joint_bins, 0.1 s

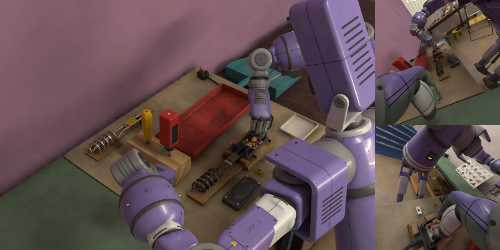R joints 132 39 -109 100 136 -73 -90, 411 -80 924, -1 1 -100, -75 66 1, 9, tips 15 30 125, 15 63 125, 6 43 75, -10 41 66. L joints 109 106 -74 119 126 -73 -59, 329 359 982, 0 0 -100, -36 93 0, 0, tips 21 -44 80, 17 -46 124, 6 -44 75, -10 -40 66. Torso joints 376. Base. Camera -335 856 1926, 58 -50 -64, -64 -77 2

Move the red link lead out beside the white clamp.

128 128 128 128 128 128 128 24 128 128 128 128 128 128 128 128 128 128 128 128 128 128 128 128 128 128 128 0 128 128 128 128 128 128 128 128 128 128 128 128 128 128 128 128
